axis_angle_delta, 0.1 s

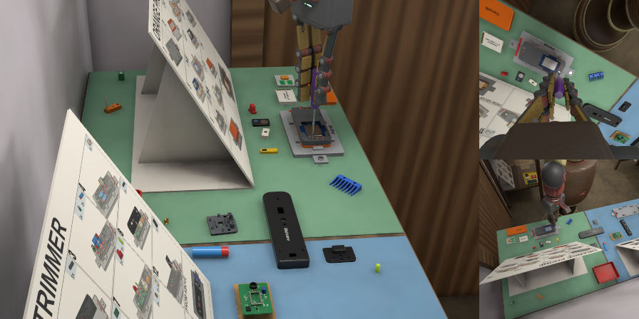R 380 -340 917, -1 1 -100, -28 96 1, 14. Base. Camera 839 571 1418, -29 -80 -53, -94 33 2

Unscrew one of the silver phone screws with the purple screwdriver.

position: 0.0 0.0 -0.1; rotation: -0.03 -0.09 1.00 5.8; gripper: 0.5
base: 0.0 0.0 0.0
